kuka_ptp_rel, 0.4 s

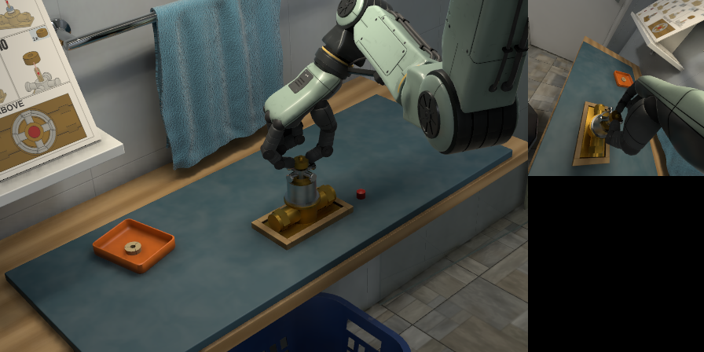R joints 45 7 88 37 -97 -89, 451 -202 123, 0 0 -100, 67 74 0, 9, tips 22 36 128, 24 74 130, 8 54 76, -13 52 67. Torso joints 786. Camera -98 792 814, 45 -72 -53, -87 -50 -6

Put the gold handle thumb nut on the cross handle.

PTP_REL {A1 -1.02, A2 -9.88, A3 11.39, A4 -6.16, A5 17.98, A6 28.49}
GRIP(0.0)
